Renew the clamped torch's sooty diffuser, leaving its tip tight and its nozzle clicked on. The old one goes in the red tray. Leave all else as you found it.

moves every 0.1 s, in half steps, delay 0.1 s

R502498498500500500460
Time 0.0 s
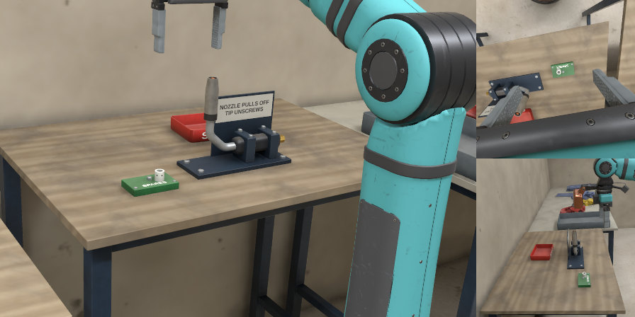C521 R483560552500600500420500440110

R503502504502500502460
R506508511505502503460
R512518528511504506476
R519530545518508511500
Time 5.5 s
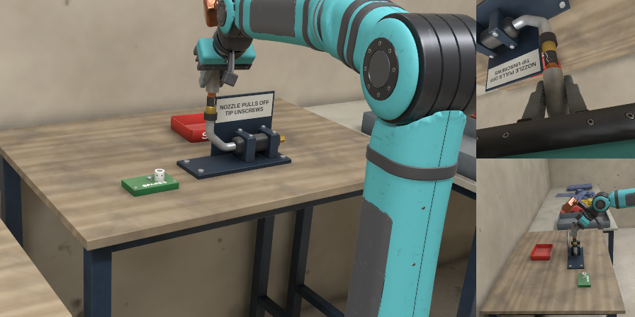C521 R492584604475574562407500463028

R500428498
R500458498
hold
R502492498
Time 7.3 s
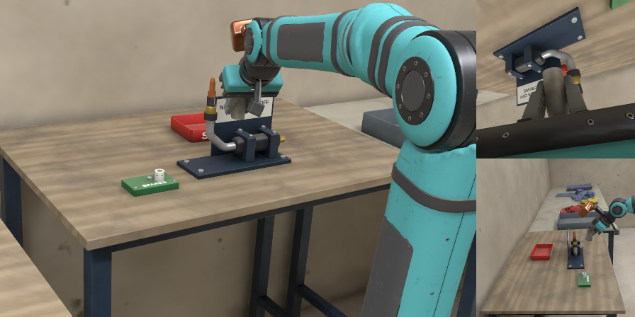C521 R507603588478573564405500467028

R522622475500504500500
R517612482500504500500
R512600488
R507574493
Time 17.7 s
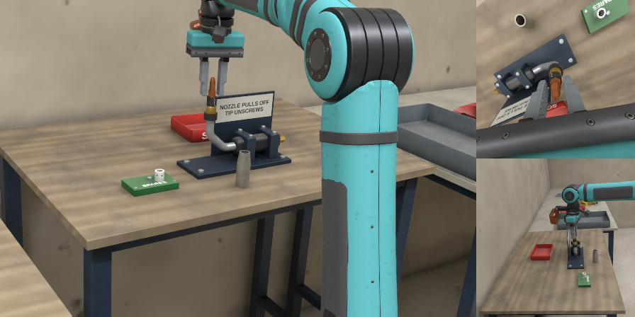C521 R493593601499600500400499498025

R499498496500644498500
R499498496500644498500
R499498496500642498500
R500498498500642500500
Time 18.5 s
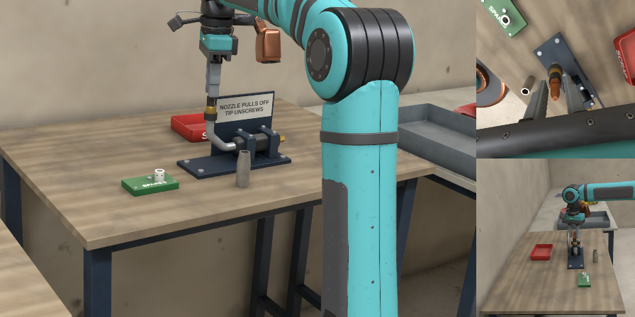C521 R493593601500600500497500600025

R500498498500578500500
R500498498500540500475
hold
R502498498500496500500
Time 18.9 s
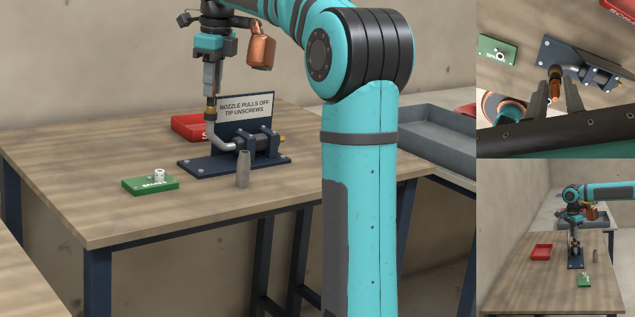C521 R493593601500600500540500592014

R502498498500462500500
R502498498500426500500
R502498498500392500500
R502498498500372500500
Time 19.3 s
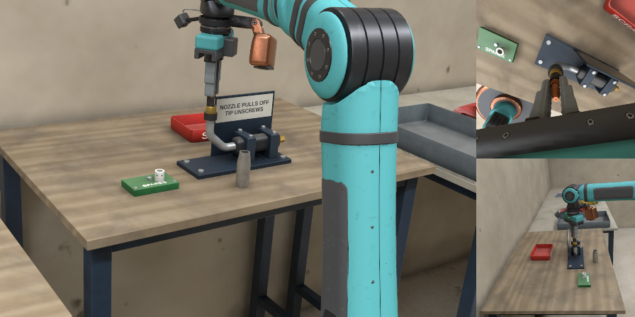C521 R493593601500600500516500599014

R502496498500362500500
R502496500500358500500
R500498500500358500500
R500498500502358500500
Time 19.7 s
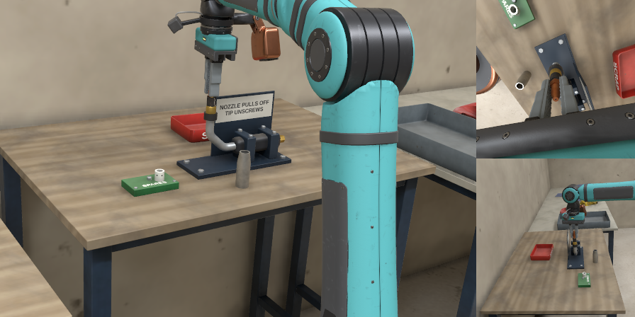C521 R493593601500600499441500580014

R500498500502358500500
R500498500502356500500
R500498500502356500500
R500498500502356502500
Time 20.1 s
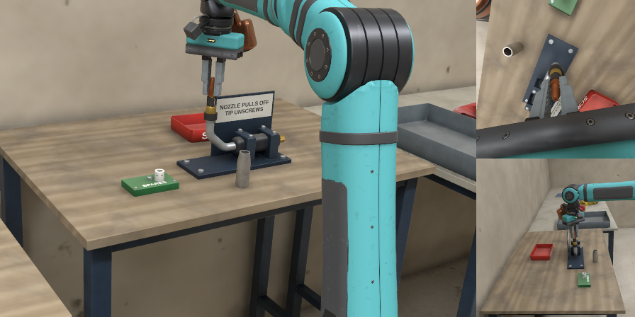C521 R493593600500600499401500510014

R500498500502356502500
R500498500502356502500
R498498500502356502500
R498496500500356502500
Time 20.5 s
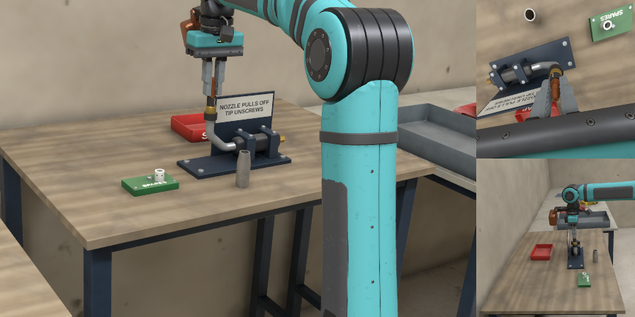C521 R493593601501600500426500433014

R498496500500356502500
R498496500500356502500
R498498498500356502500
R498498498500356502500
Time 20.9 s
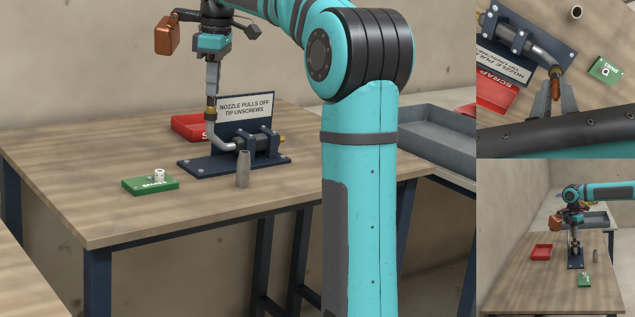C521 R493593601501600500510500401014

R498498498500356502500
R498498498500356502500
R498498498500358500500
R498498498500358500500
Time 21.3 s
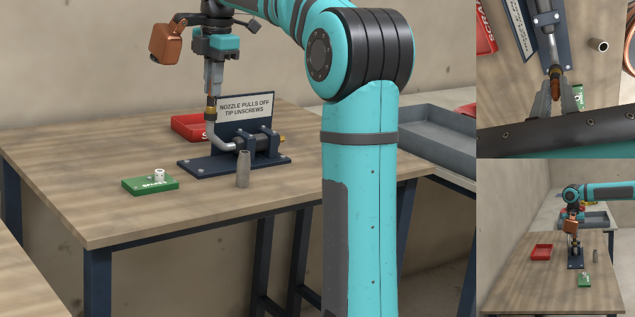C521 R493593601500600500574500433014

R498498498500368500500
R499498496500384500500
R499498496500422500500
hold
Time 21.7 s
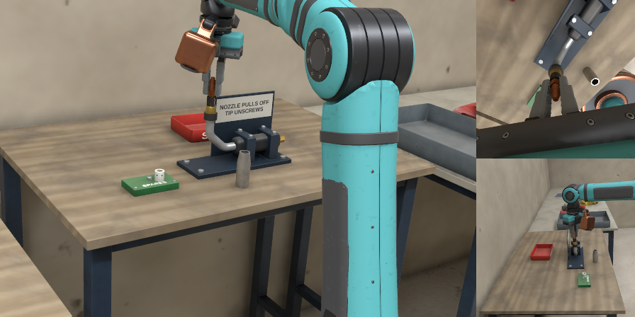C521 R493593601500600500600500500014

R499498496500486500500
hold
hold
hold
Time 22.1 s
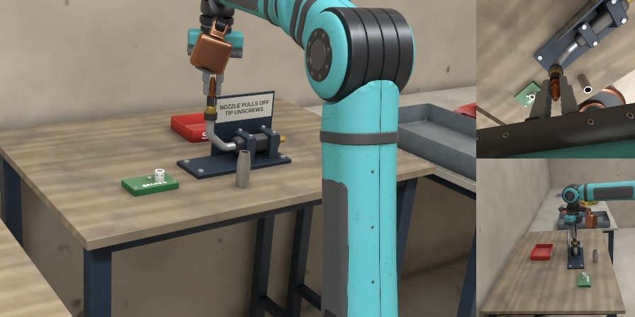C521 R493593601500600500599500511014

R499498496500500500511
R499498496500508500500
R500496498500536500500
R500496498500572500500
R500496498500606500500
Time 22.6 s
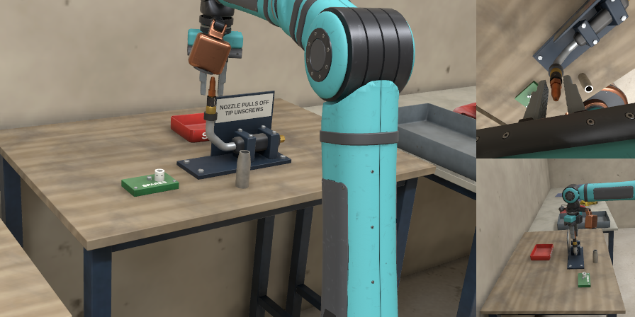C521 R493593601500600500600500500025

R500498498500628500500
R502498498500638500500
R502498498500642500500
R502496498500642502500
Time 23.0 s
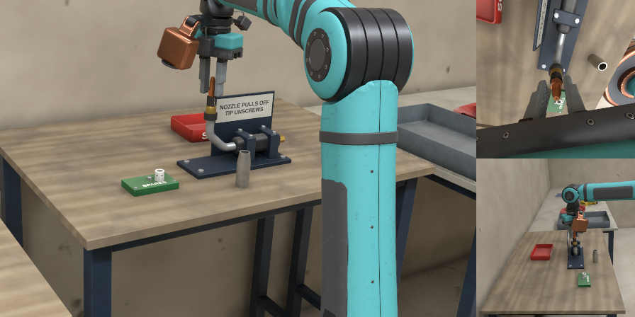C521 R493593601500600500575500434025

R500496498500642502500
R499496496500642502500
R499498496500642500500
R499498496500644500500
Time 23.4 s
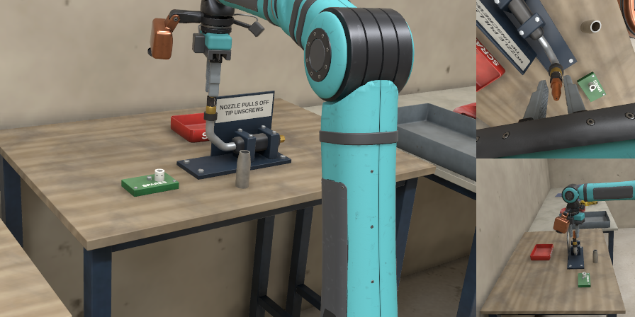C521 R493593601500600500501500400025

R500498498500644500500
R500498498502642500500
R502498498502642500500
R501496496500642500500
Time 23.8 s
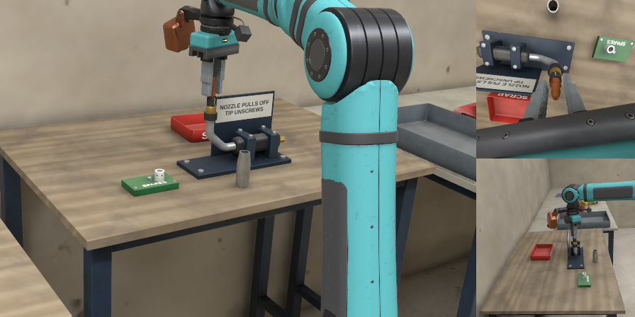C521 R493593601500600500427500432025

R499496496500644500500
R500496498500644500500
R500498498500642498500
R500498498500642500500
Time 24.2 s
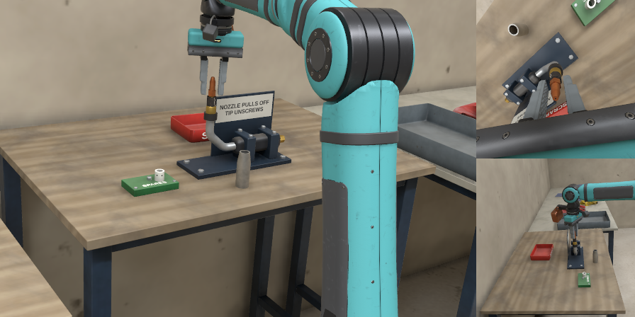C521 R493593601500600500400500509025

R500498498500642500500
R500498498500642500500
R500496498500642500500
R500498498500644500500
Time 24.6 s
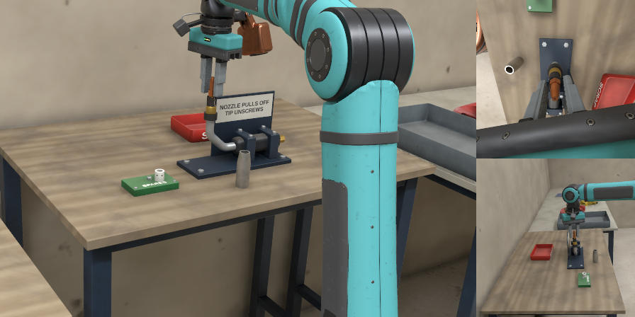C521 R493593601499600500440500580025

R499498496500642500500
R501498496498632500500
R502496498498614500500
R500496498498578500500
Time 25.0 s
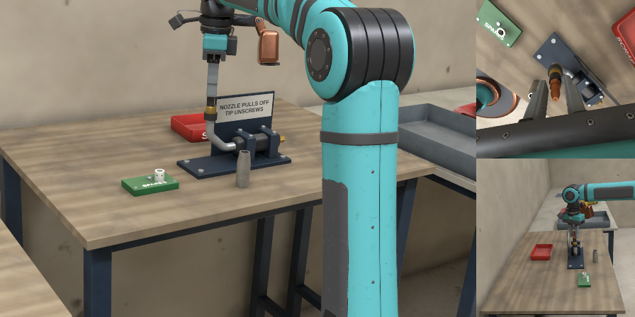C521 R493593601500600500515500599025

R500498498500540500475
hold
R502498498500496500500
R502498498500462500500
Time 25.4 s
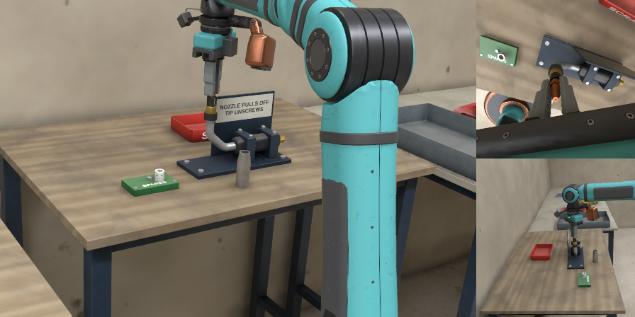C521 R493593601500600500540500592014

R502496498500428500500
R500496498500394500500
R500496498500372500500
R500496498500362500500
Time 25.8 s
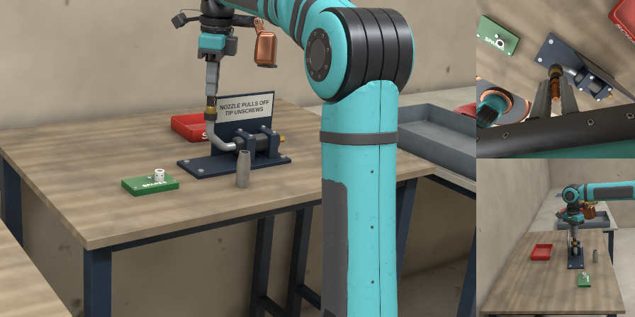C521 R493593601500600500498500600014

R502496500502358500500
R502496500502356500500
R500496500502356500500
R500496500502356500500
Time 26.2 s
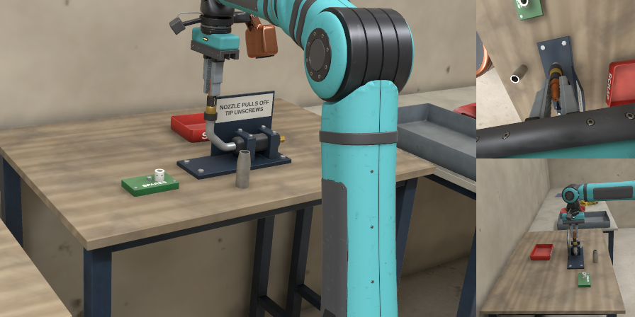C521 R493593601500600499419500559014

R500496500502356500500
R500496500502356502500
R500496500502356502500
R500496500502356502500
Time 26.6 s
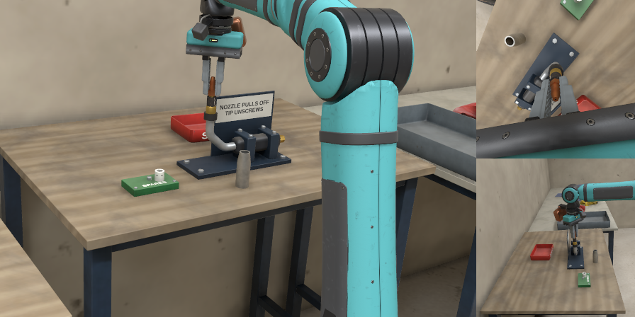C521 R493593600500600499402500479014

R500496500502356502500
R498496500500356502500
R498496500500356502500
R498496500500356502500
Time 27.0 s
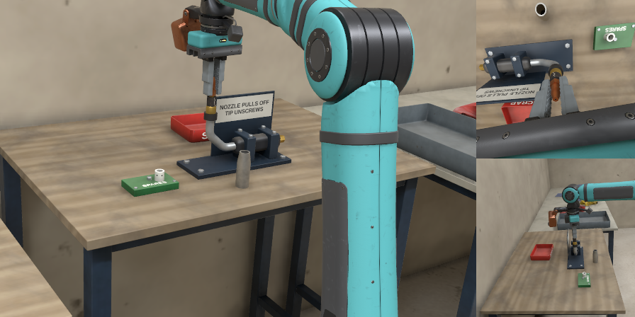C521 R493593601501600500441500419014

R498496500500356502500
R498496500500356502500
R498496498500356502500
R498496498500356502500
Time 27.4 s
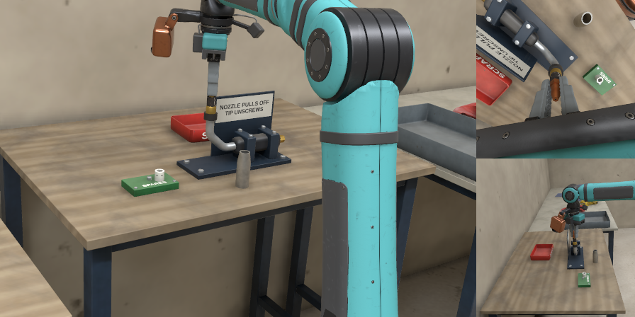C521 R493593601500600500520500402014

R498496498500356500500
R498496498500356500500
R498496498500358500500
R500496498500368500500
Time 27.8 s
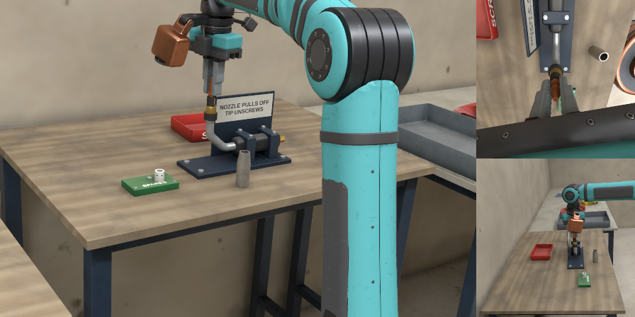C521 R493593601500600500586500449014

R500496498500384500500
R500496498500422500500
R500498498500458500500
hold
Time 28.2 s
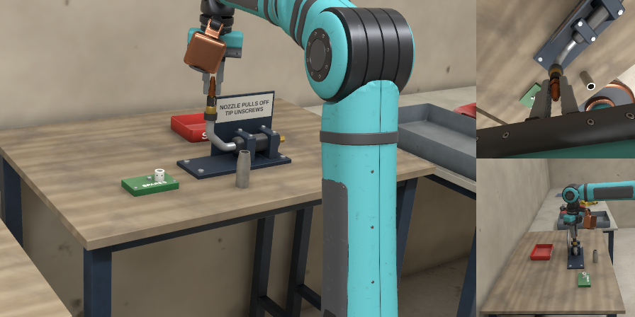C521 R493593601500600500600500508014

hold
hold
hold
R500498498500502500511
R500498498500508500500
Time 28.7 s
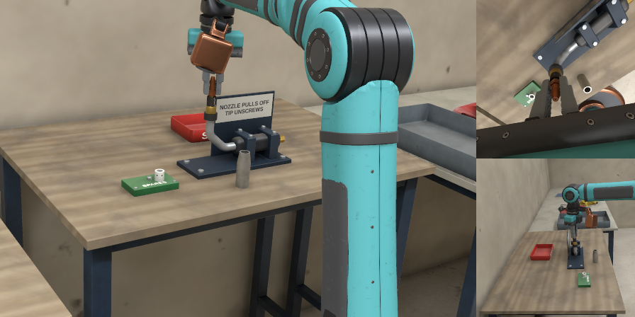C521 R493593601500600500599500512014

R499496496500538500500
R499496496500572500500
R499496496500606500500
R500498498500626500500
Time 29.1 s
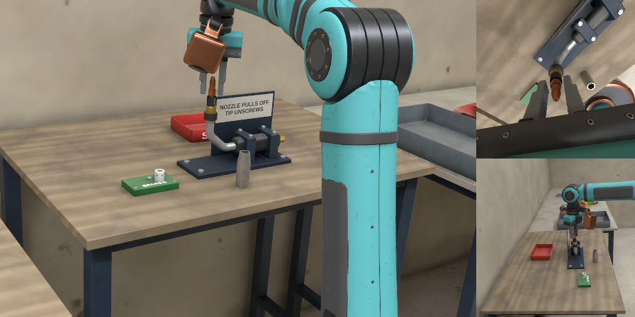C521 R493593601500600500599500486025

R502498498500638500500
R502498498500642500500
R502496498500642502500
R500496498500642502500
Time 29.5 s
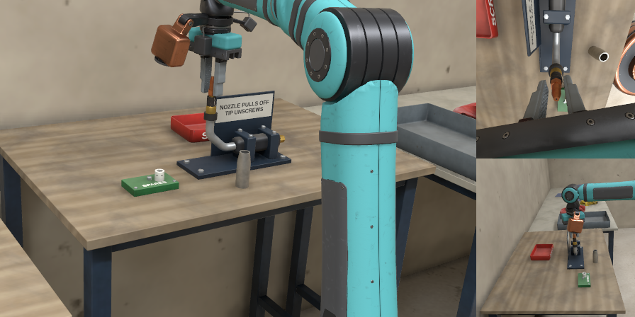C521 R493593601500600500559499420025

R500496498500642500500
R499498496500644500500
R499498496500644500500
R499498496502644500500
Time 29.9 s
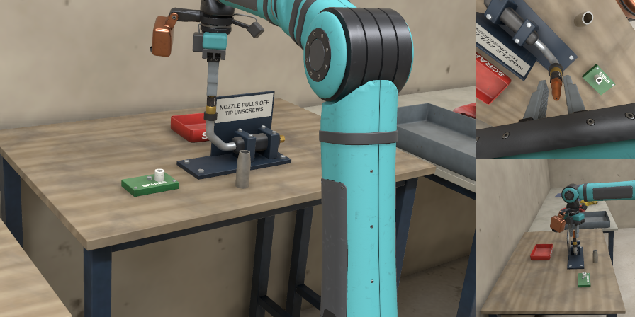C521 R493593601500600499480499402025

R502496498502642500500
R500496498502642500500
R500496498500642500500
R500498498500642500500
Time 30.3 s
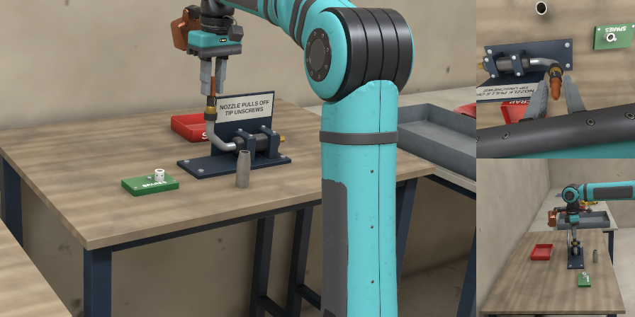C521 R493593601500600500414500449025

R500498498500642500500
R501498496500642500500
R501496496500644500500
R499498496500644500500
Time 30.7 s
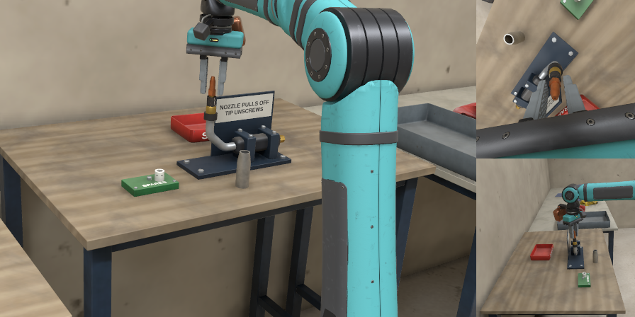C521 R493593601499600500408499539025

R500498498500644498500
R500498498500642498500
R500498498500642500500
R500496498500640500500
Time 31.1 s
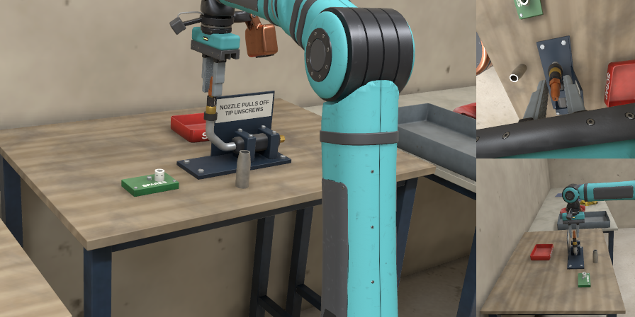C521 R493593601500600500458500591025

R500496498500632500500
R500498498498616500500
R500498498498578500500
R502498498500540500475
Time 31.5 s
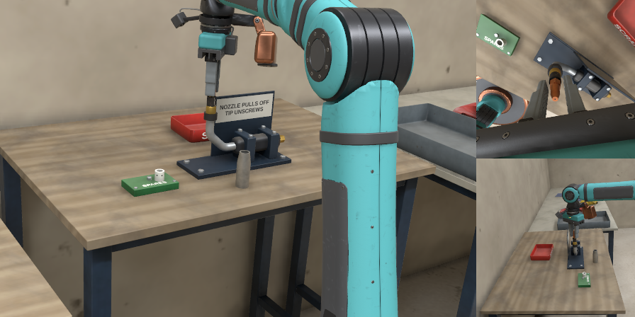C521 R493593601500600500534500594025

R502496498500512500500
R499496496500494500500
R500496498500462500500
R500496498500428500500
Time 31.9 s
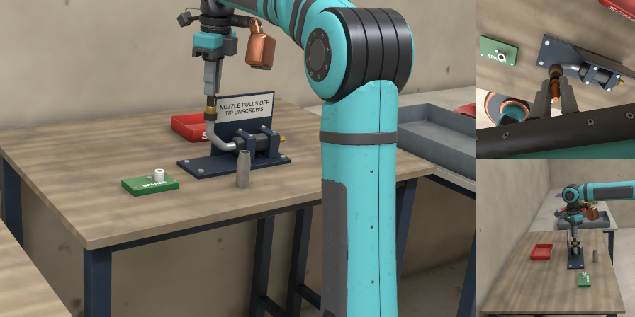C521 R493593601500600500538500593014

R500496498500394500500
R502496498500374500500
R502496498500362500500
R502496500502358500500
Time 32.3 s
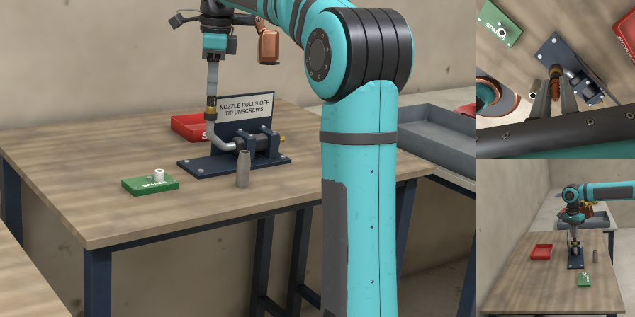C521 R493593601500600500478500598014

R500496500502358500500
R500496500502358500500
R500496500500356500500
R500496500500356502500
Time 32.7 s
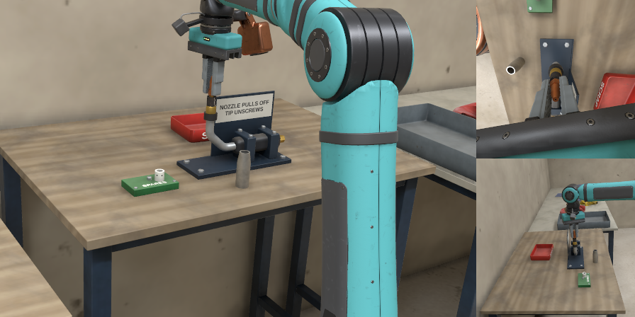C521 R493593601500600500409500540014

R500496500500356502500
R500496500502358502500
R500496500502358502500
R500496500500358502500
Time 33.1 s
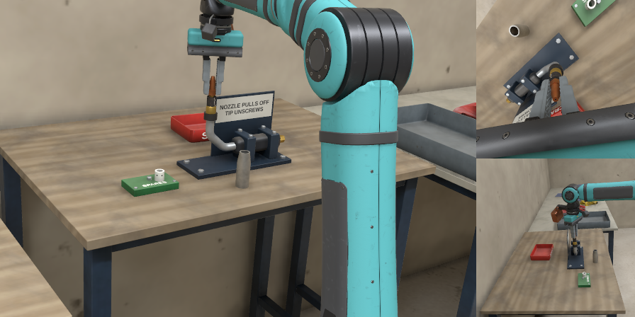C521 R493593601500600500409500459014

R498496500500356502500
R498496500500356502500
R498496500500356502500
R498496500500358502500
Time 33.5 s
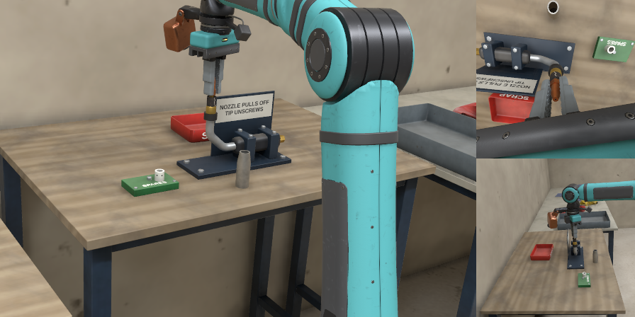C521 R493593601501600500469500405014

R498496498500358502500
R498496498500358502500
R498496498500356500500
R498496498500356500500
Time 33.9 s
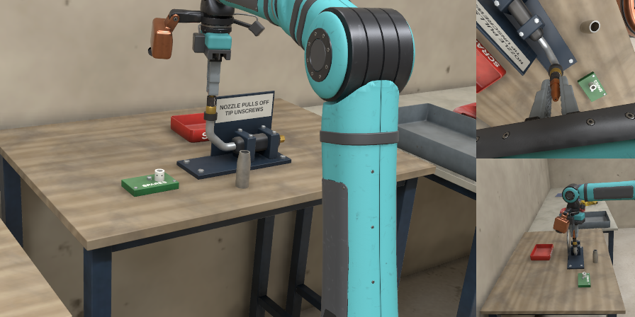C521 R493593601500600500549500413014

R498496498500356500500
R500496498500358500500
R500496498500368500500
R500496498500386500500
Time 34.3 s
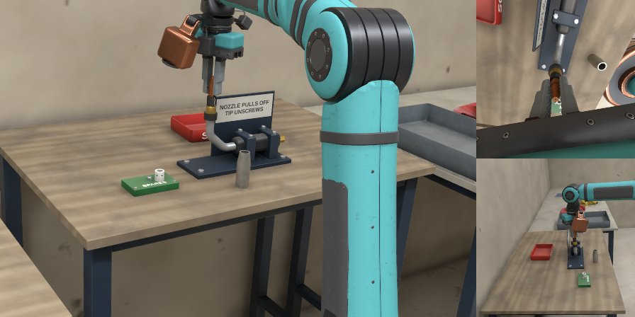C521 R493593601500600500595500468014

R500496498500422500500
hold
hold
hold
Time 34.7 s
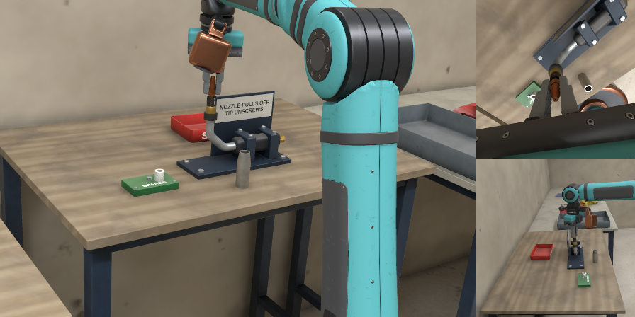C521 R493593601500600500599500511014

hold
hold
R500496498500502500511
R500496498500508500500
R499498496500536500500
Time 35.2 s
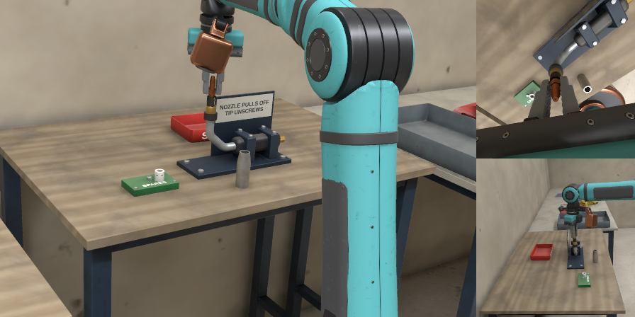C521 R493593601500600500600500510025

R499498496500572500500
R499498496500606500500
R500498498500626500500
R500498498500638500500
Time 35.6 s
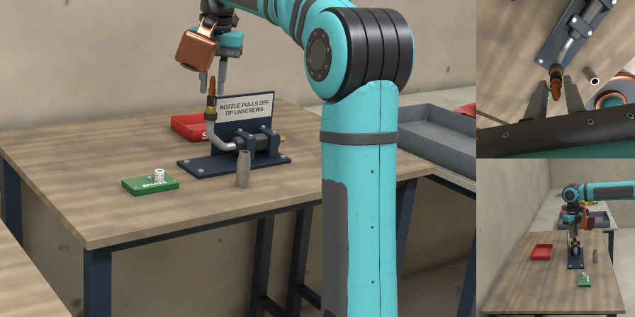C521 R493593601500600500595500468025

R502498498500642500500
R502496498500642502500
R502496498500642502500
R500496498500642502500
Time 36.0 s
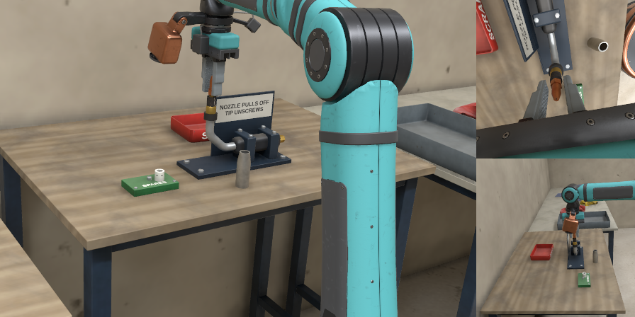C521 R493593601500600500542500409025

R499498496500644500500
R499498496500644500500
R499498496500642500500
R500496498502642500500
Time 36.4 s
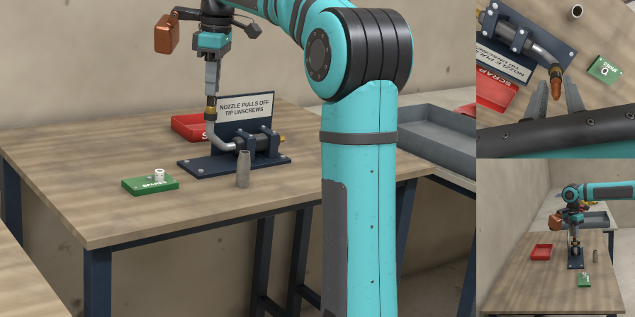C521 R493593601500600499460499408025

R500496498500642500500
R500496498500644500500
R502498498500644500500
R502498498500642498500
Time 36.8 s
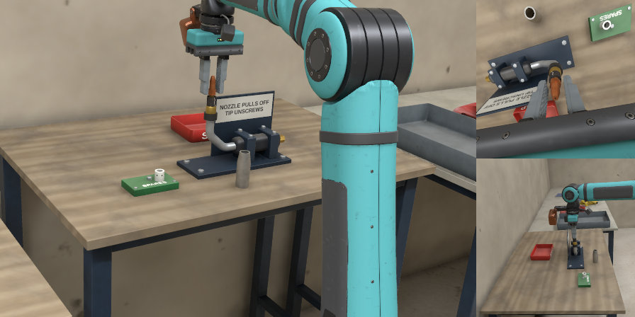C521 R493593601499600500402499478025

R500498498500642498500
R499498496500642500500
R499498496500642500500
R499496496500642500500
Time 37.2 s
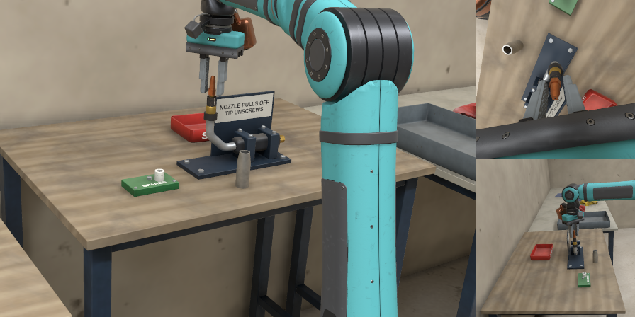C521 R493593601499600500412500548025

R500496498500644498500
R500498498500644498500
R500498498500642500500
R500498498500632500500
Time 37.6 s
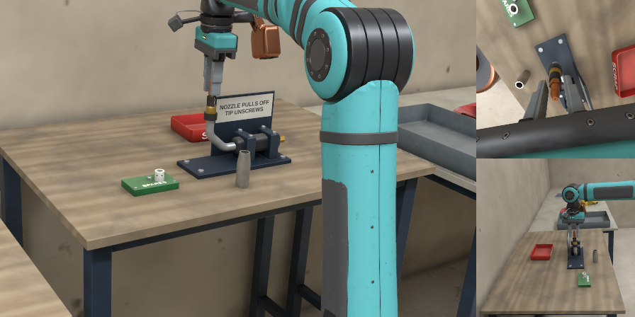C521 R493593601500600500487500599025

R502496498500614500500
R502498498500578500500
R500498498500540500475
hold
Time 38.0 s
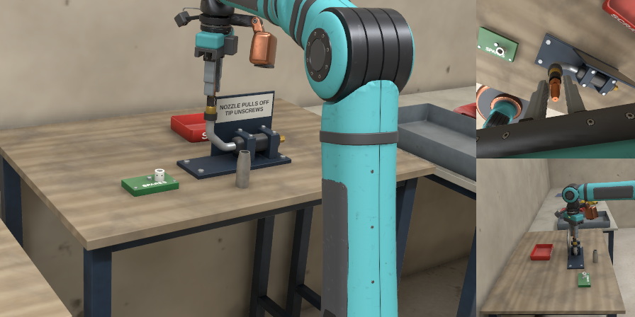C521 R493593601500600500539500592015

R500496498500498500500
R500496498500476500500
R500494498500452500500
R500494498500418500500
